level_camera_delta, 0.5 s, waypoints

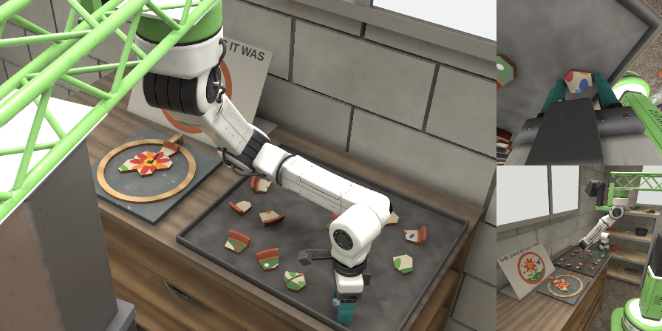R 208 1100 878, 0 100 0, 2 0 -100, 58. Base. Camera 1970, 0 63 77, 100 -1 0

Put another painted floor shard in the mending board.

R500500500500499500460 B500500500
